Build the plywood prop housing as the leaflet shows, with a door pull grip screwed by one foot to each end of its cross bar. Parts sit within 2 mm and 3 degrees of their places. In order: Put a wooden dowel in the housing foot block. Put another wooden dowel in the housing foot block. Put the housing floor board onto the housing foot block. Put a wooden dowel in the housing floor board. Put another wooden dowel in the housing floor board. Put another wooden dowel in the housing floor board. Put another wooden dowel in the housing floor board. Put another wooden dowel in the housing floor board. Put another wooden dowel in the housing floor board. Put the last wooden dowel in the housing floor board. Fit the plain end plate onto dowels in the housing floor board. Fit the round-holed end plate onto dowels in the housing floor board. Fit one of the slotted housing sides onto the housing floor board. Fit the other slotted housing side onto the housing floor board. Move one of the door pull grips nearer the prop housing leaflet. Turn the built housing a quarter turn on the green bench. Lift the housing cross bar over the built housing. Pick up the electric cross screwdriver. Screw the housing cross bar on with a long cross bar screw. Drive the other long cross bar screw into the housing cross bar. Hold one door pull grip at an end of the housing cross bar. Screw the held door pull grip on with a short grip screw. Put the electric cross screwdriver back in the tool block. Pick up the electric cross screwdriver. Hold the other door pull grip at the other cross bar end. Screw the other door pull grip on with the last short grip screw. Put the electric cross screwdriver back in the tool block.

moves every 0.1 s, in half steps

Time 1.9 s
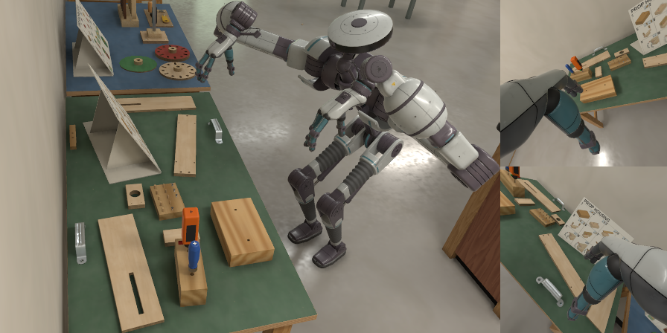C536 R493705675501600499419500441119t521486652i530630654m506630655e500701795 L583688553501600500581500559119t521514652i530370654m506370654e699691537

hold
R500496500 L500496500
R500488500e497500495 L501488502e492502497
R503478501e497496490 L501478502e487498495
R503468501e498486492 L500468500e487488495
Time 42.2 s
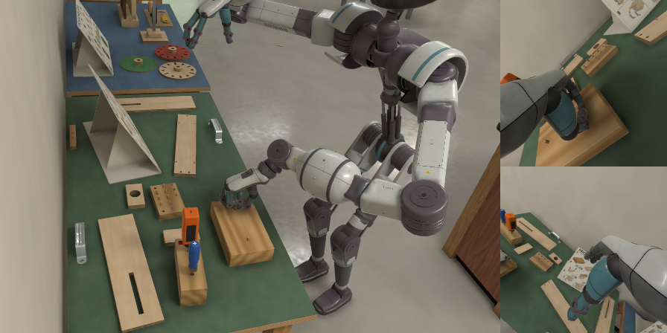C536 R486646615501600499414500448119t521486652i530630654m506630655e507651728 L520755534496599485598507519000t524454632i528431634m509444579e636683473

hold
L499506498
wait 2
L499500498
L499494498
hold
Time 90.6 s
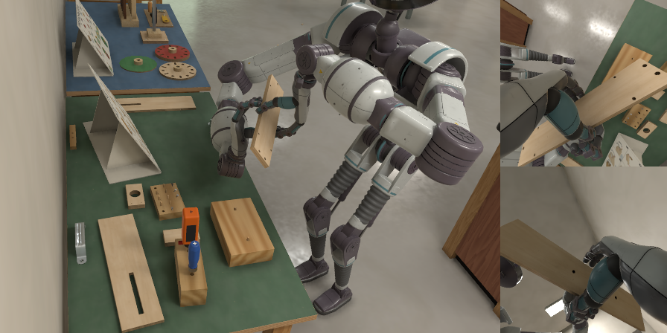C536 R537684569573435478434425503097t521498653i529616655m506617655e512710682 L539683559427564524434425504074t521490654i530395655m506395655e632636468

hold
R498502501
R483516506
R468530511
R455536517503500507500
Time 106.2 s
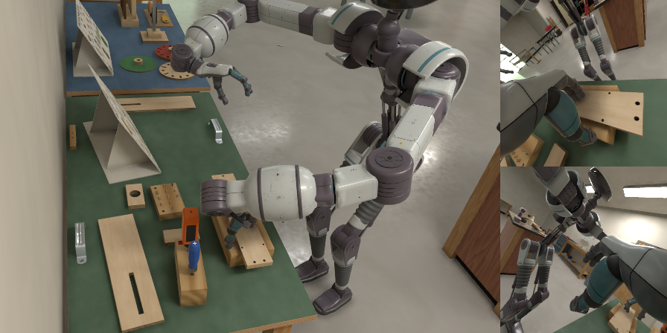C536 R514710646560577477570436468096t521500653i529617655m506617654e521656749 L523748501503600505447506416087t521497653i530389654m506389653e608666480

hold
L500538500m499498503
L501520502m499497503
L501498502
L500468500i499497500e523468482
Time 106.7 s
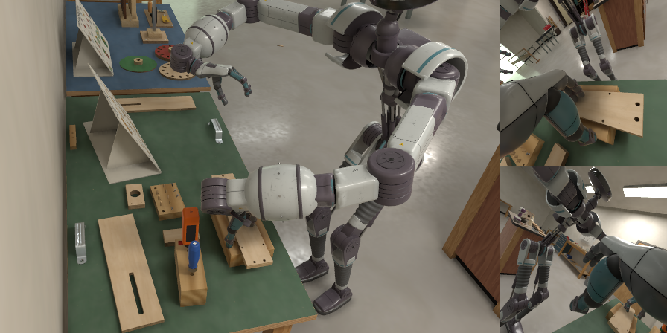C536 R513710646560577477570436468096t521500653i529617655m506617654e521656749 L523747501502600503447504416089t521497653i529387655m506388656e609666479

L500440500i500500499e519456484
L500432500m500500499e514458487
L502452504i501501500m501501498
L501478502
Lm500501499
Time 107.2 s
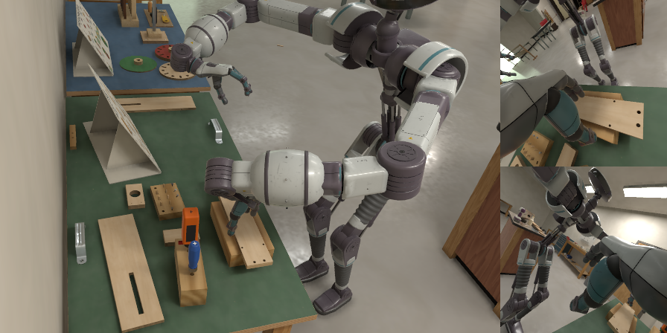C536 R513710646560577477570436468096t521500653i529617655m506617654e521656749 L523735502500600500447500415089t521497653i530387655m506387654e612658476

hold
hold
hold
Lt500502500i499497500m500507499
Lt500507500i496492500m501531488
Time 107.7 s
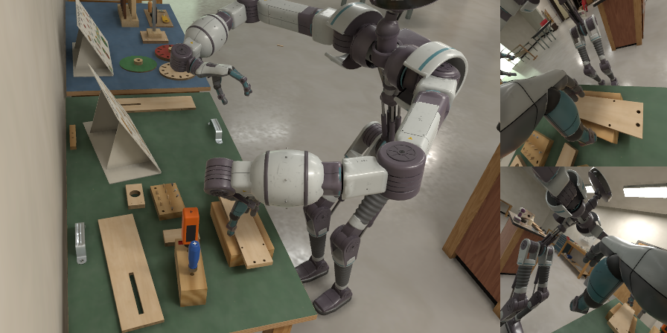C536 R513710646560577477570436468096t521500653i529617655m506617654e521656749 L523735501500600500447500415088t521498653i530386655m505391654e612658476

Lt500513500i493487499m502549467
Lt500514499i493489499m502547448
Lt500510498i497491498m499526456
Li497493498m499511475
Li497497499m501502493
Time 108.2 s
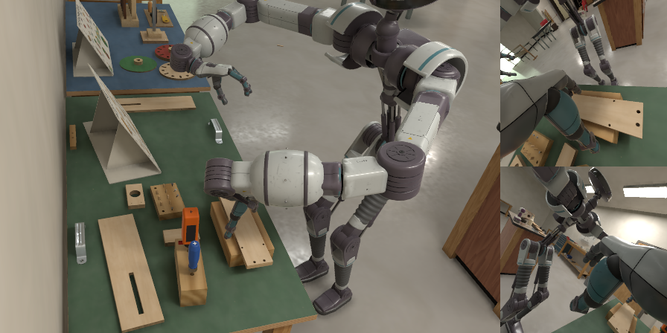C536 R513710646560577477570436468096t521500653i529617655m506617654e521656749 L523735501500600500447500415085t521513652i524371653m507444599e612658476

Lt500501500m501502493
Li498500500
hold
L498502501t500493502i500501501
L492502506501492502500t500490501i500504501
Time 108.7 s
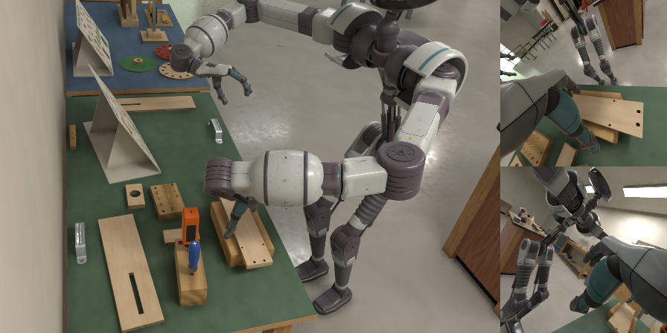C536 R513710646560577477570436468096t521500653i529617655m506617654e521656749 L523736502500600500447500415082t521511653i521372653m508446593e612658476

L483504510501484502500t500489501i500507501
L473508517502474504500t500490500i500509501
L463512524502466504500t500491500i500510501
L458514529503462505500t500490500i500511500e496510502
L454512533503462505500t500489500i500511500e499508503
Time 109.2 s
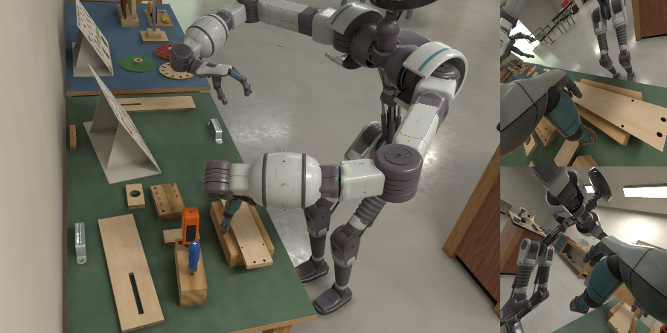C536 R513710646560577477570436468096t521500653i529617655m506617654e521656749 L514738507497600501472500404058t521495653i521387655m508446593e611661477

L448512536503462507500t500490497i500511500e497510504
L445514538503460507500t501489490i500511494e494516505
L441514539503460507500t502490484i501511488e492514506
L438514543503462507500t502491483i502510484e489514510
L436514546503462507500t502493488i503509486e486514511
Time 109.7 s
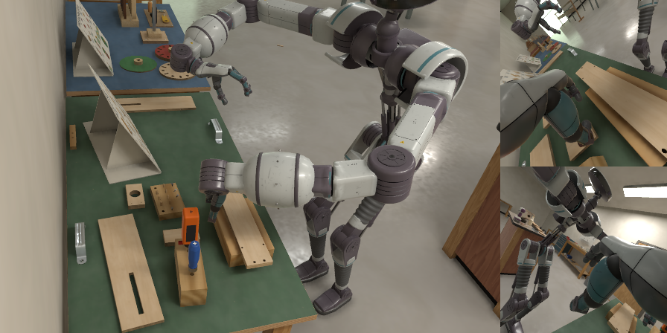C536 R513710646560577477570436468096t521500653i529617655m506617654e521656749 L501741516493600501502501400033t523479639i523404643m508446593e608663479

L434512547503460505500t501493495i502509492e482510513
L432512548503460505500t500491499i502510497e480508514
L430510549502462508500t500490500i501509500e478506515
L430508549502462508500t500493500i501510500e476502516
L432506548502462508500i500505500e475498517
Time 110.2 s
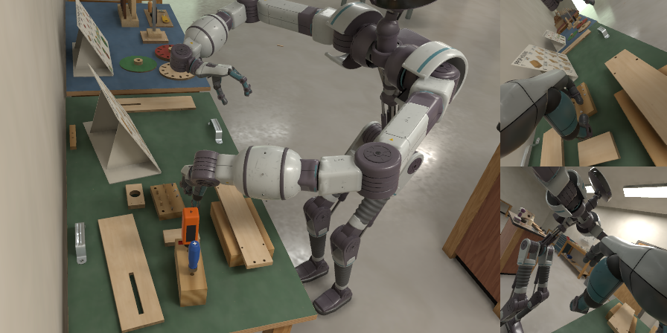C536 R513710646560577477570436468096t521500653i529617655m506617654e521656749 L481744530489599500540504408013t524466634i526420636m508446593e601665484

L436504546502460508500t500496500i501506500e475494517
L439506545502460508500t500493500e475488517
L446508539503462507500t500503499i501503499e476482514
L453514536503462507500t500499498i501507497m500500497
L462522527502460508500t500501500i500501500m500500501
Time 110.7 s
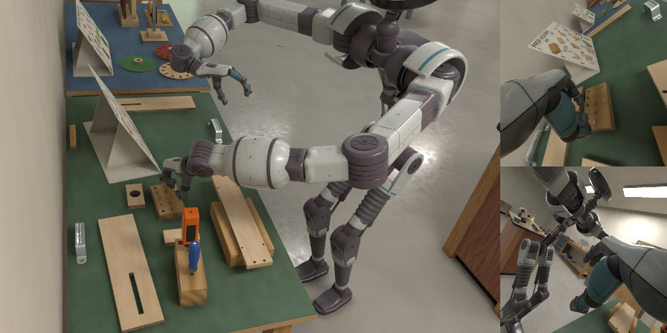C536 R513710646560577477570436468096t521500653i529617655m506617654e521656749 L467747540486599497568508427007t524464633i527427634m508446591e594662488

L470526521501462506500t500497500m500500501
L486538511501472506500t500497500
L494544505500484504500i500502499m500500499
L500540500t501494498i501506497m500500496e493504508
L500526500t500498500i500499500m501500500
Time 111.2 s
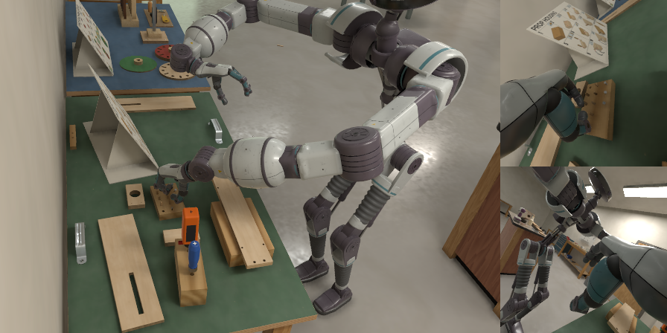C536 R513710646560577477570436468096t521500653i529617655m506617654e521656749 L464756542484599495580510440001t525458632i527429634m508446590e590659491

L500514500m500500502
L501512502m500500503
hold
hold
hold
L504510500500498500500
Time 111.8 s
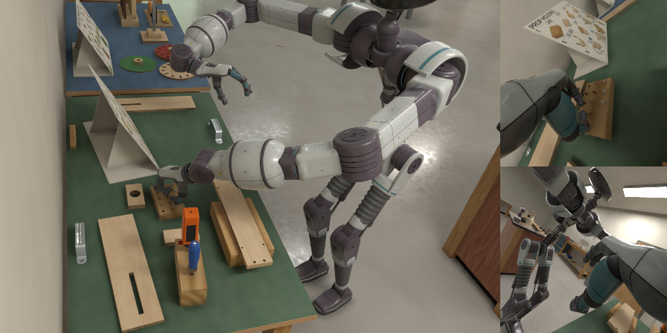C536 R513710646560577477570436468096t521500653i529617655m506617654e521656749 L464757542483598495580510440003t524458633i527425635m508446593e589659492

L507520501
L507520501
L503514501
L500506500
L500506500
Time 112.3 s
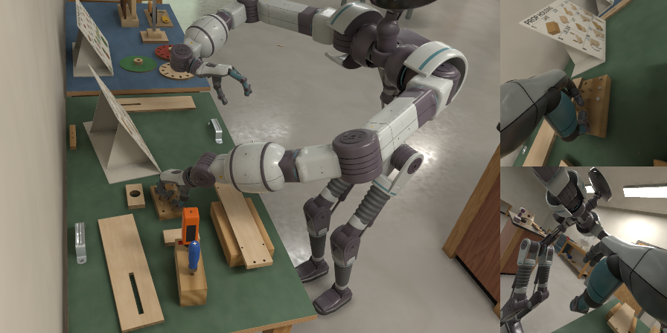C536 R513710646560577477570436468096t521500653i529617655m506617654e521656749 L465761542484599495580510441003t524459633i527425635m508446593e589661492

hold
hold
hold
hold
L500502500
L498504501
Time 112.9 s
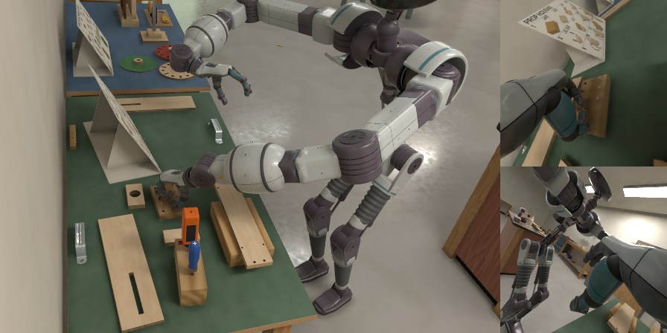C536 R513710646560577477570436468096t521500653i529617655m506617654e521656749 L465762542483598495580510441003t524459633i527425635m508446593e589661492

L498506501
L500506500
L500506500
L500506500
L501506502
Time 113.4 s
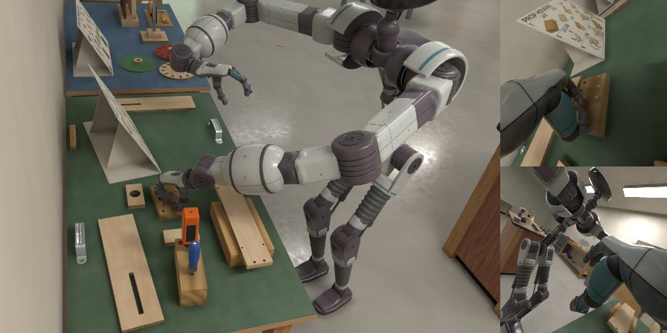C536 R513710646560577477570436468096t521500653i529617655m506617654e521656749 L465763542483598495580510441003t524459633i527425635m508446593e589663492

L500506500
L500506500
L500500500
Lt500501501
hold
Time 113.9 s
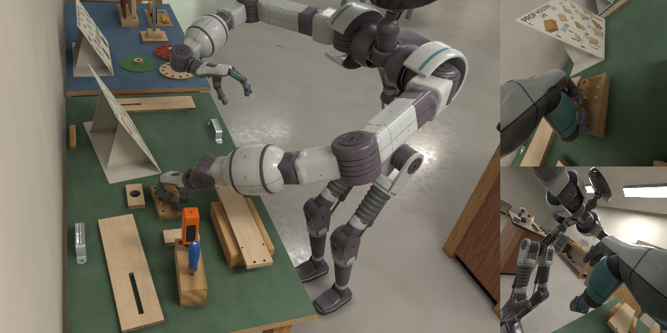C536 R513710646560577477570436468096t521500653i529617655m506617654e521656749 L465763542484599495580510441003t524459633i527425635m508446593e589663493

hold
hold
hold
hold
hold
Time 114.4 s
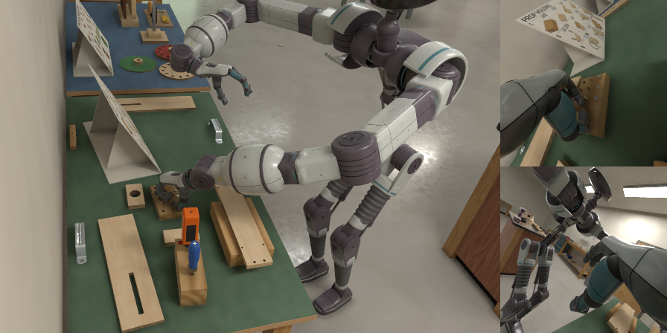C536 R513710646560577477570436468096t521500653i529617655m506617654e521656749 L465763542484599495580510441003t524459633i527425635m508446593e589663493

L502502499
Lt500498500i500502500
Lt500495500i500505500
hold
Li501505500
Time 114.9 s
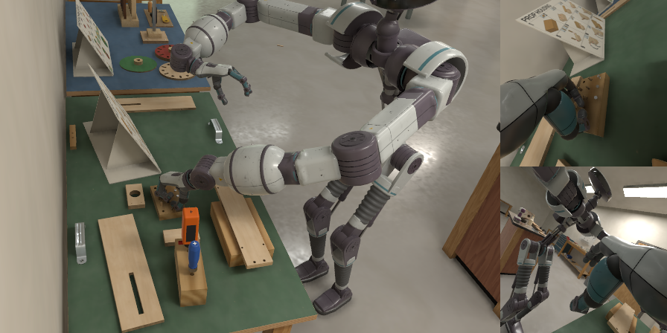C536 R513710646560577477570436468096t521500653i529617655m506617654e521656749 L465763542484599495580510441000t524454633i527429635m508446593e589663492

Lt500497500i501505500
Lt500497500i501505500
Lt500501500i500501500
Lt500498498i500502498m500500498
Lt501495497i501504497m500501496
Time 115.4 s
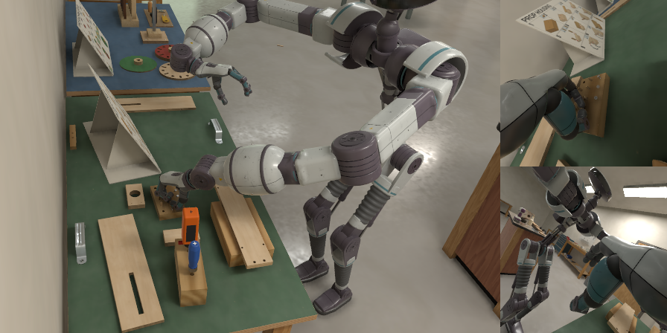C536 R513710646560577477570436468096t521500653i529617655m506617654e521656749 L465763542484599495580510441000t524454633i527431635m508446592e589663492

Lt501494497i501505497
Lm500500496
Lt501498499i500503499m500500496
Li500502500m500500496
Lm500500496
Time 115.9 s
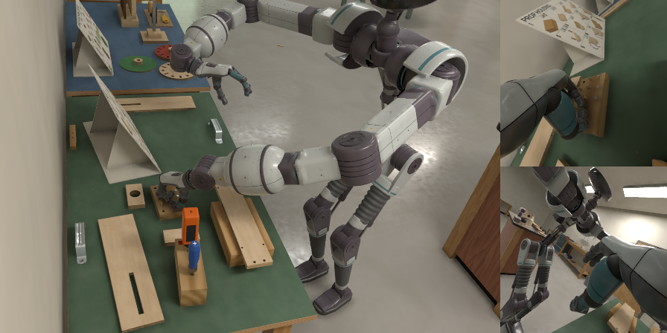C536 R513710646560577477570436468096t521500653i529617655m506617654e521656749 L465763542483599495580510441000t524453632i528432635m509446586e589663492

Lm500500496
Li500502499m500499497
hold
hold
hold
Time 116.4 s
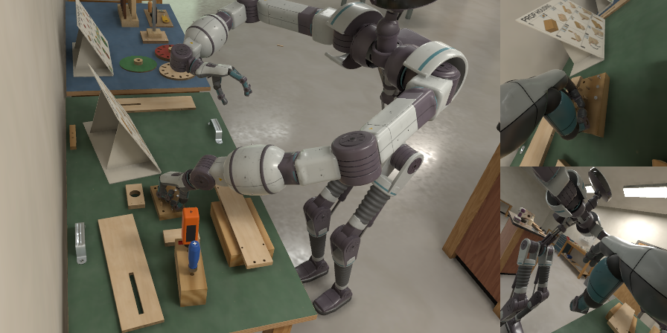C536 R513710646560577477570436468096t521500653i529617655m506617654e521656749 L465763542483598495580510441000t525453632i527432635m509446582e589663492

hold
hold
hold
hold
hold
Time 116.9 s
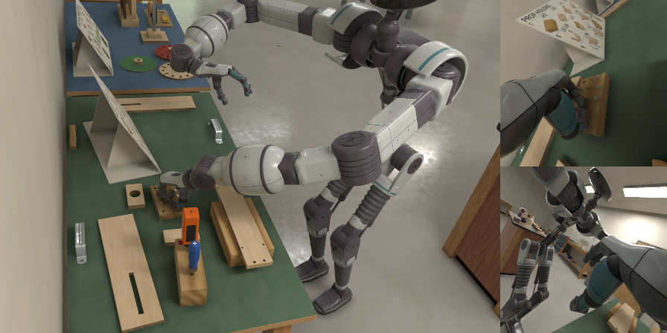C536 R513710646560577477570436468096t521500653i529617655m506617654e521656749 L465763542483598495580510441000t525453632i527432635m509446582e589663492

hold
hold
hold
hold
hold
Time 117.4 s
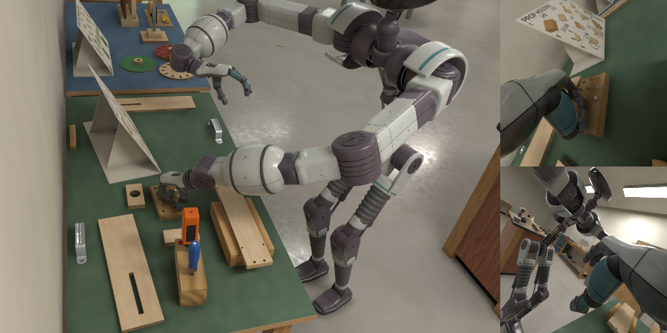C536 R513710646560577477570436468096t521500653i529617655m506617654e521656749 L465763542483598495580510441000t525453632i527432635m509446582e589663492

hold
hold
hold
hold
hold
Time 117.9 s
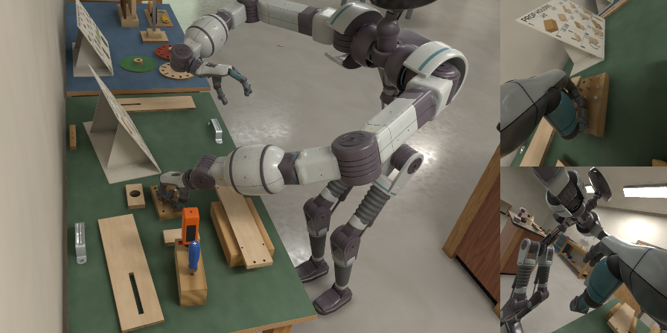C536 R513710646560577477570436468096t521500653i529617655m506617654e521656749 L465763542483598495580510441000t525453632i527432635m509446582e589663492

hold
hold
hold
hold
hold
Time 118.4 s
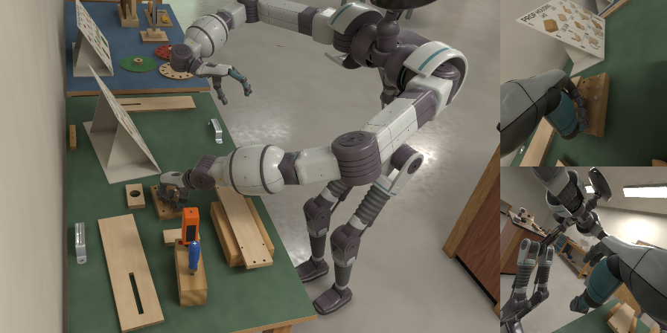C536 R513710646560577477570436468096t521500653i529617655m506617654e521656749 L465763542483598495580510441000t525453632i527432635m509446582e589663492

hold
hold
hold
hold
hold
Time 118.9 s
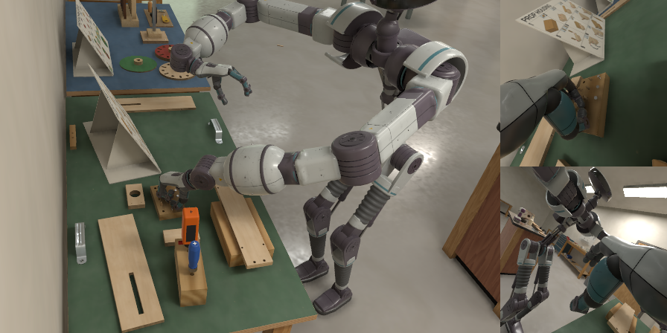C536 R513710646560577477570436468096t521500653i529617655m506617654e521656749 L465763542483598495580510441000t525453632i527432635m509446582e589663492

hold
hold
hold
hold
hold
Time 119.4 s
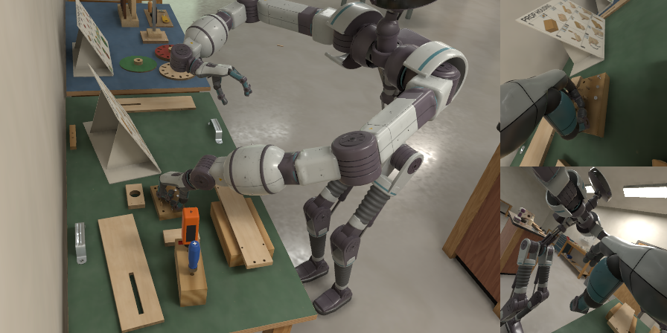C536 R513710646560577477570436468096t521500653i529617655m506617654e521656749 L465763542483598495580510441000t525453632i527432635m509446582e589663492

hold
hold
hold
hold
hold
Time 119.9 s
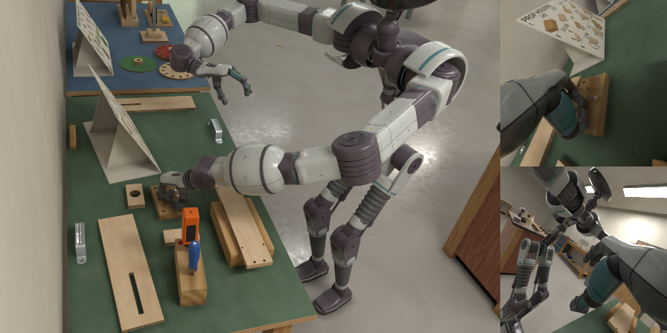C536 R513710646560577477570436468096t521500653i529617655m506617654e521656749 L465763542483598495580510441000t525453632i527432635m509446582e589663492

hold
Lt500498500
hold
hold
hold
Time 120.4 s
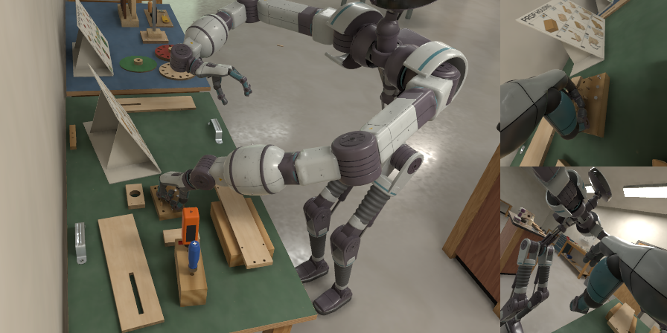C536 R513710646560577477570436468096t521500653i529617655m506617654e521656749 L465763542483598495580510441000t524453633i527432635m509446582e589663492

hold
hold
hold
hold
hold
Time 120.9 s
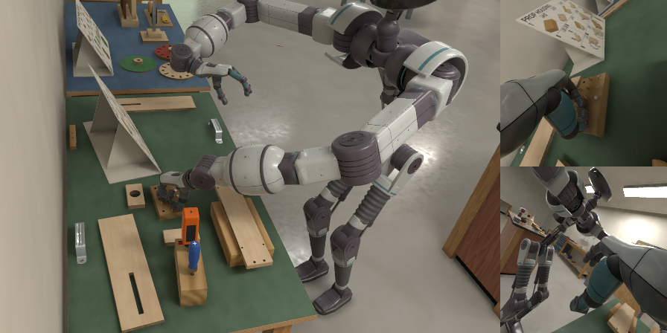C536 R513710646560577477570436468096t521500653i529617655m506617654e521656749 L465763542483598495580510441000t524453633i527432635m509446582e589663492

hold
L500488500
L500474500
L499458498
L503452496
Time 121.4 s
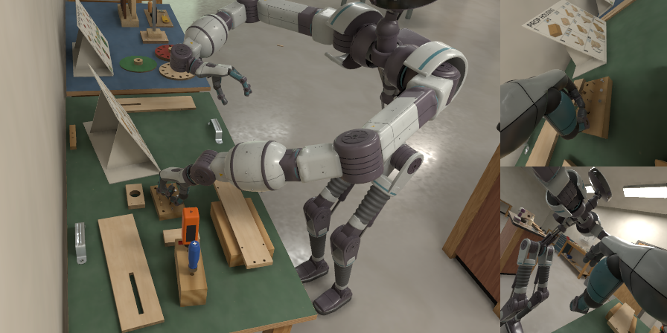C536 R513710646560577477570436468096t521500653i529617655m506617654e521656749 L465757542483598495580511441000t524453633i527432635m509446582e590660491

L514438487500502500500e520462477
L532434474500506500500e539462466
L554446452500516500500t500498499i501503499m500499499e565492451
L574470433502526499500t500497498i501504498m500499498e584526444
L584492424501534497500t500496498
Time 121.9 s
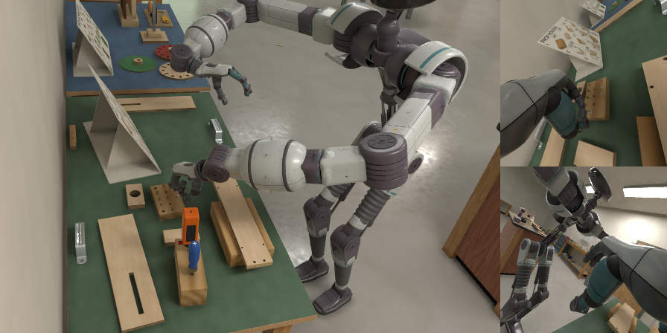C536 R513710646560577477570436468096t521500653i529617655m506617654e521656749 L478746531483598497572510431000t524453633i528432635m509445581e603656482

L582492425499538498500i501505498m500500498
L576490428499540498500t500495498i501505497e571536468
L576490432499540498500t501494497i501506497e557524475
L574484433501540497500e550514480
L576484432500540496500m500499499e545508483
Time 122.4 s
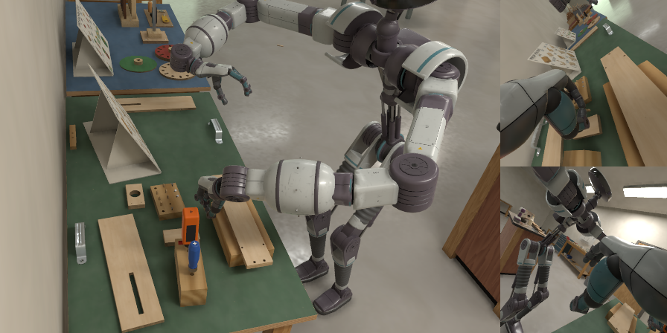C536 R513710646560577477570436468096t521500653i529617655m506617654e521656749 L497742514482598501544509410000t525453633i528432635m509445579e621664473

L577478430498540496500i501507496e541500483
L579478429498540496500e537496484
L578472427498540496500e535490485
L579474429498536496500e536488487
L574494433500528496500e532494489
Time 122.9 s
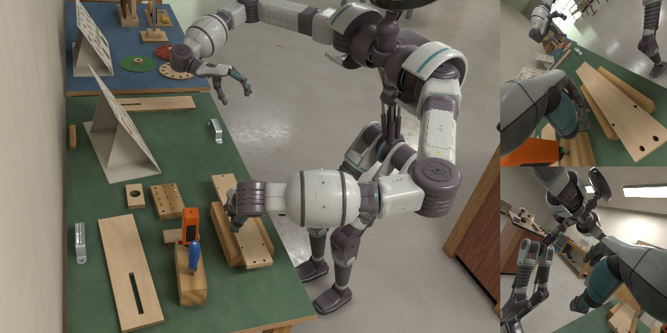C536 R513710646560577477570436468096t521500653i529617655m506617654e521656749 L517735496484599505512507401000t525453633i528432635m509444579e633662468

L563516441501518497500e531500492
L540544463501510497500
L515556486
L500548500t500494498i501506497
L498532501t500496499i501504498
